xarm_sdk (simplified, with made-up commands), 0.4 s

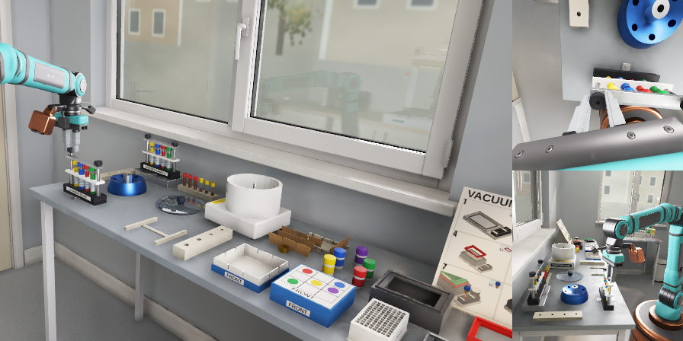R 671 249 159, 0 0 -100, 12 -99 0, 25. Camera -383 -913 533, 89 38 -26, 41 -90 10
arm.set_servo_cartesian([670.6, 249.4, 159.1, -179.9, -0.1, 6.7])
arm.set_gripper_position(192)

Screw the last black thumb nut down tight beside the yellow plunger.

arm.set_servo_cartesian([669.7, 249.6, 156.4, -180.0, -0.1, 6.7])
arm.set_gripper_position(3)
